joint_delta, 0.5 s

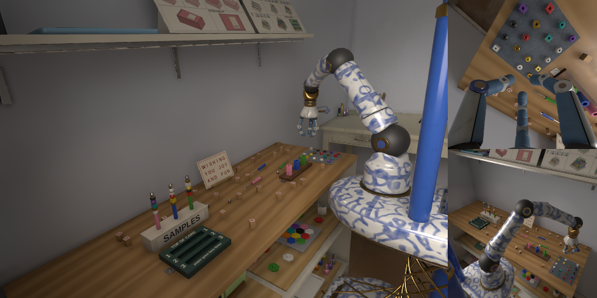R joints 16 35 -29 86 19 60 -151, 495 -305 129, 6 -3 -100, -21 98 -5, 30, tips 0 -23 147, 20 12 147, -20 12 147. Torso joints 475. Base. Camera -130 990 546, 66 -68 -32, -74 -67 -9

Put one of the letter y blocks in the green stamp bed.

R501535512433503527517501t500500500i501501500m499501500 B500500500
